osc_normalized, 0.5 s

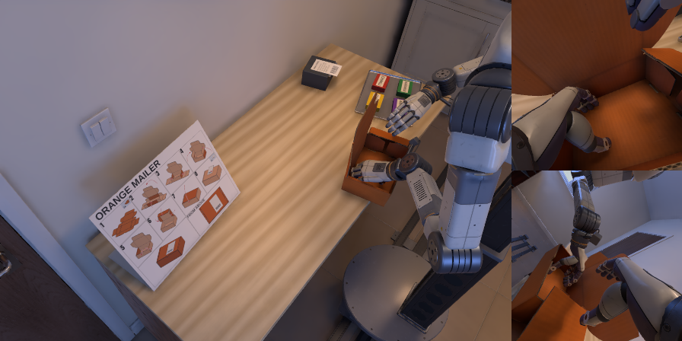R 283 -122 151, 39 52 -76, -15 85 51, 89, tips 15 -5 124, 22 99 125, 4 99 126, -13 99 122, -28 99 105. L 277 11 20, 10 -23 -97, -96 -28 -3, 68, tips 15 -5 124, 21 -88 125, 4 -88 125, -12 -88 122, -27 -82 110. Base. Camera 54 896 1103, 40 -48 -78, -77 -64 0

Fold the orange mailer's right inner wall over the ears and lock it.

[0.047, -0.150, -0.046, 0.058, 0.182, 0.131, -0.86, 0.000, 0.000, 0.000, 0.000, 0.000, 0.000, 0.000, 0.000, 0.000, 0.000, 0.000, 0.000, 0.000, 0.000, 0.000, 0.000, 0.000, 0.000, 0.000, 0.000, 0.000, -0.44, 0.000, 0.000, 0.000, 0.000, 0.000, 0.000, 0.000, 0.000, 0.000, 0.000, -0.007, 0.000, 0.008, 0.005, -0.002, 0.000, 0.000, 0.000]
